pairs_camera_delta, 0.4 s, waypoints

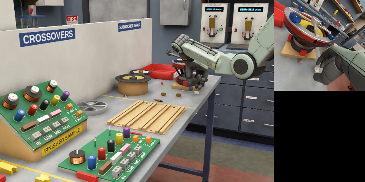R 293 -24 1456, 1 96 29, 81 -18 55, 30, tips 20 32 149, 31 81 150, 8 81 150, -13 48 80. Base. Camera 1279, 0 -96 -28

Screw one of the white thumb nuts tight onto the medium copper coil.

position x=+11 y=+22 z=+12 rotation rx=+0.1 ry=+0.0 rz=+0.0 grip=-1 thumb thumb_x=+0 thumb_y=+0 thumb_z=+0 index index_x=+0 index_y=+0 index_z=+0 middle middle_x=+0 middle_y=+0 middle_z=+0 ring ring_x=+0 ring_y=+0 ring_z=+0
